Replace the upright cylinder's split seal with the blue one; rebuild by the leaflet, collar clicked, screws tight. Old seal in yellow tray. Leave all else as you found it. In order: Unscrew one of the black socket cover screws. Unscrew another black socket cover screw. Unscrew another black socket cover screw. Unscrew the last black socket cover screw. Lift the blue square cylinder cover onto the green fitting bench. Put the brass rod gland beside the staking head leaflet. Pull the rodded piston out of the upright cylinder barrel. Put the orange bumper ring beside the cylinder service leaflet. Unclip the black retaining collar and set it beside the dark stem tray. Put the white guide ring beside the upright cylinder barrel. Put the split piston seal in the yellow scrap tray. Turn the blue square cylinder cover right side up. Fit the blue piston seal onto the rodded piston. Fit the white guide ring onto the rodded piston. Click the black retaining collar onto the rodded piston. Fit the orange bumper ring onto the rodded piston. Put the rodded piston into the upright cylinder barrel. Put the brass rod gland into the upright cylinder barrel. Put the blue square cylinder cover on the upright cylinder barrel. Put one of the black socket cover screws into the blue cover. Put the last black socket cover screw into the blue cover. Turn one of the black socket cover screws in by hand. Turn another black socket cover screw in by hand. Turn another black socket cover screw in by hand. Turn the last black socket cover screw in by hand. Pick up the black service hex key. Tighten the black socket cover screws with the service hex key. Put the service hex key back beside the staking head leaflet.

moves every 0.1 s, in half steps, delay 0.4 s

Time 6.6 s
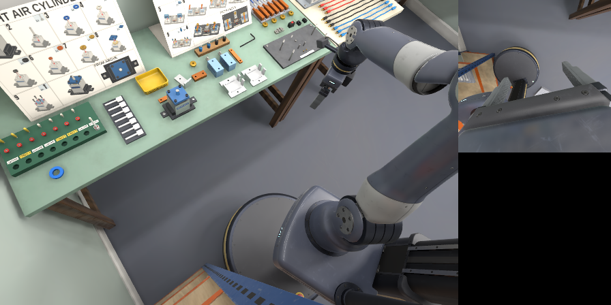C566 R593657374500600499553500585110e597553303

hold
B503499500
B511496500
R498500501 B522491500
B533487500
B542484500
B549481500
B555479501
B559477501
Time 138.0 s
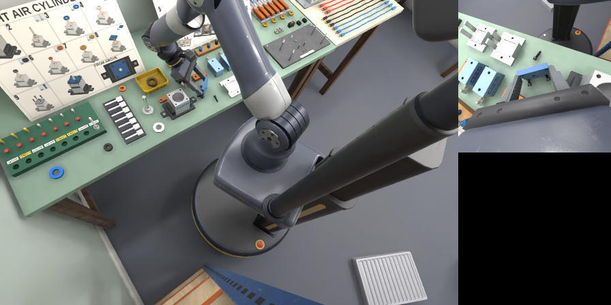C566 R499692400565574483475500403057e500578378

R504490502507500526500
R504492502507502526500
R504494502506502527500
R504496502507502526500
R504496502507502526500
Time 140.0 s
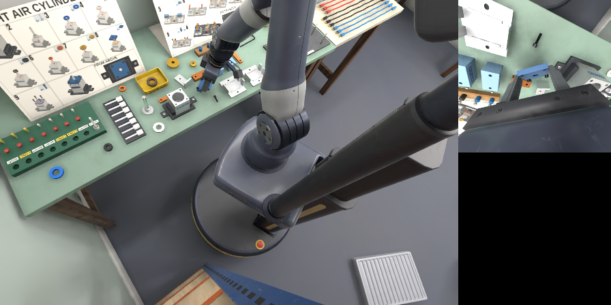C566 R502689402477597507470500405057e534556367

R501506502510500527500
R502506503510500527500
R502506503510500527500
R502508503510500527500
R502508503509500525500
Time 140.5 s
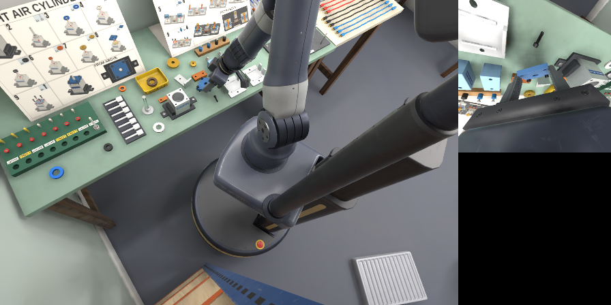C566 R503691402455588515469499405057e538558374

R501508502509500521500
R502506499505500516500
R502504499504500509500
R500502500503500505500
hold
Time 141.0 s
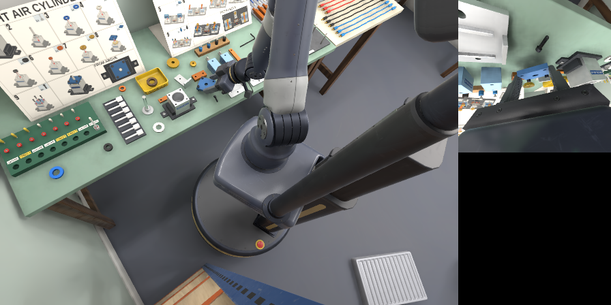C566 R503693403435573522468500405057e542567389

hold
hold
hold
hold
hold
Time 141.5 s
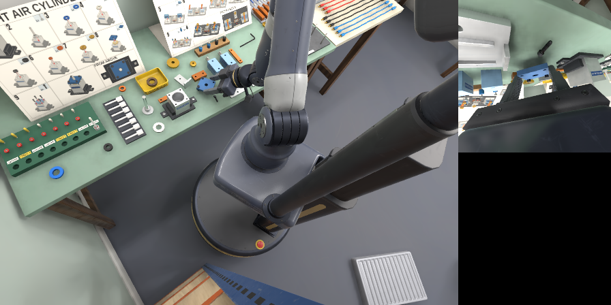C566 R503694403431568524468501405057e543570393

hold
R499500498
hold
hold
hold
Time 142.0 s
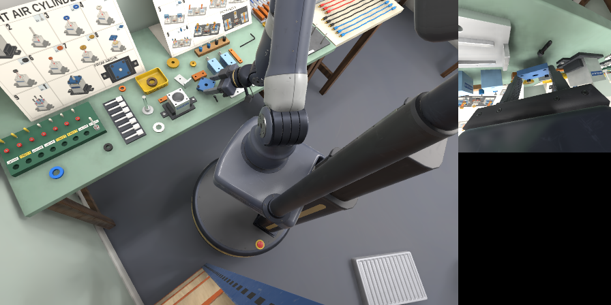C566 R503694403431568524468501405057e543570393

hold
R500502500
R500506500
R502508499
R502510499
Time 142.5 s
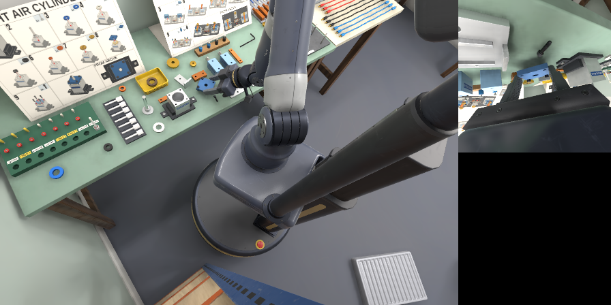C566 R503695403431568524468501405057e543570393

R500510500
R500508500
R500506500
R500504500
R500504500
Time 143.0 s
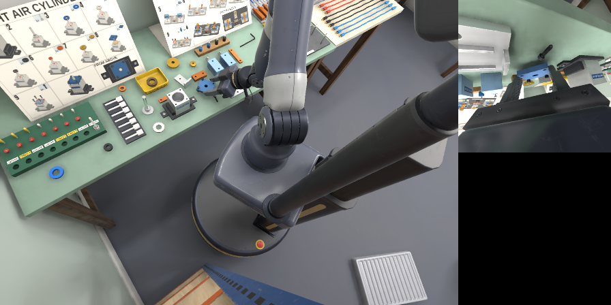C566 R503697403431568524468501405057e543573396

R502504499
R502504499
R499504498
R500498500
hold
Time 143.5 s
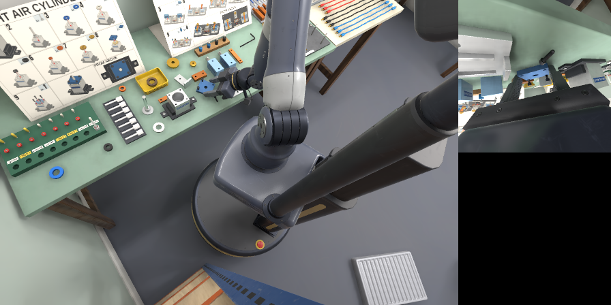C566 R503698403431568524468501405057e543574398

hold
R501500497
hold
hold
hold
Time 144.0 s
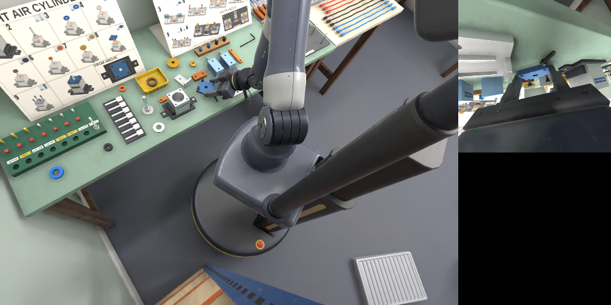C566 R503699403431568524468501405057e543574398

hold
hold
hold
hold
R500500500500500500512
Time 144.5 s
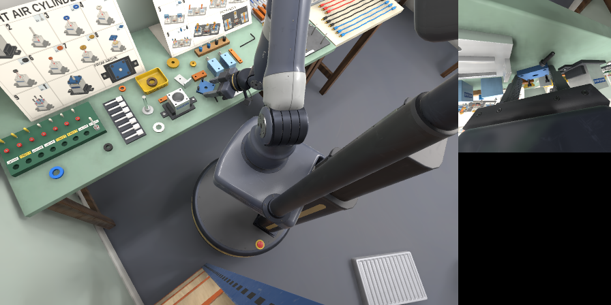C566 R503699403431568524468501405057e543575398

hold
hold
hold
R500498500
R500488500498500497500
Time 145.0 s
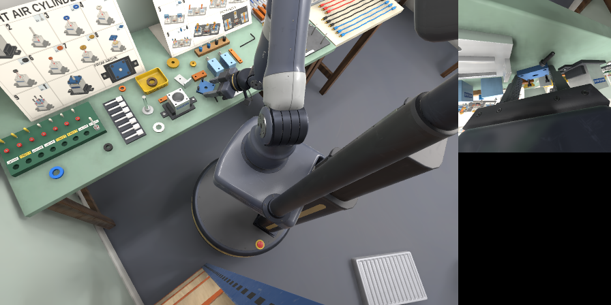C566 R503699403431568524468501405063e543575398

R499476498496500493500
R498454497493498485500
R497436495491494475500
R492436491491484472500
R487450487494474473500
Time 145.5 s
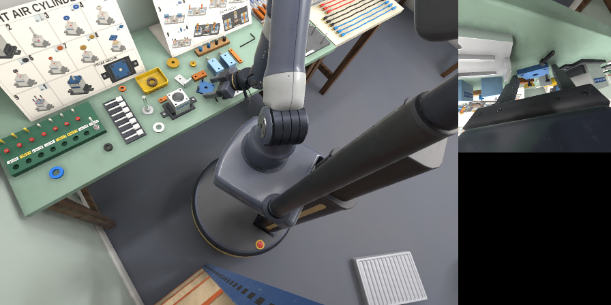C566 R503697403432570523468500405069e542571394

R482462483495466474500
R478470476496458479500
R474476471499454479481
R470484469501454480500
R465488465502452482500
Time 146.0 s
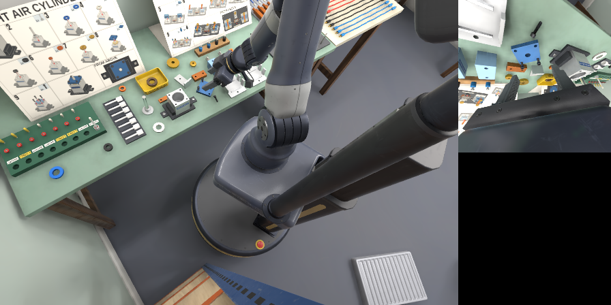C566 R501683401447584510483500402069e541554365

R463492465506452484500
R461494461509452485500
R457494459509452485500
R454494458510452486500
R453496457510452486500
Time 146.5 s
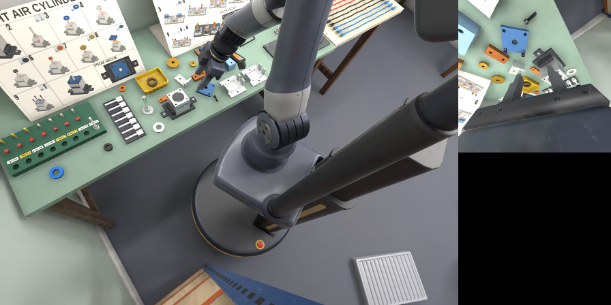C566 R492678393463593491525501403050e537552358

R451496453510452486500
R447496451510452489500
R443498449508452490500
R439498447508452490500
R435498444509452492500
